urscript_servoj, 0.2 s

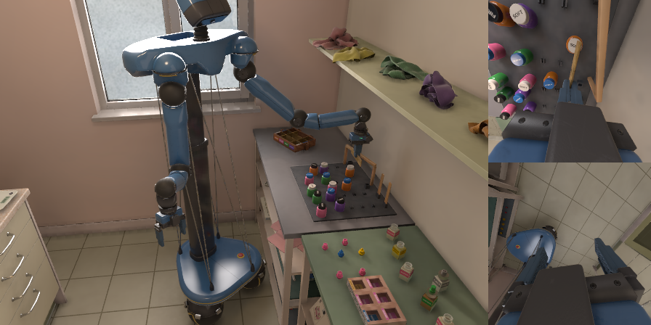R joints 45 1 116 0 -113 -45, 337 -471 991, 5 -5 -100, 0 -100 5, 94. L joints 35 43 60 0 -103 103, 570 552 1036, 0 0 -100, 68 74 0, 3. Torso joints 800. Base. Camera 1309 -1026 1947, -61 61 -50, 71 70 -2
servoj([0.7850, 0.0247, 2.0210, 0.0025, -1.9756, -0.7842]) # right
rq_move(0) # right
servoj([0.6043, 0.7548, 1.0420, 0.0040, -1.7939, 1.7955]) # left
rq_move(247) # left
set_torso([0.800])
set_base([0.000, 0.000, 0.0000])

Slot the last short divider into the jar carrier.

servoj([0.7849, 0.0238, 2.0229, 0.0024, -1.9762, -0.7841]) # right
servoj([0.6776, 0.6486, 1.2145, -0.0031, -1.8675, 1.6158]) # left
rq_move(255) # left
set_base([0.000, 0.000, -0.0002])
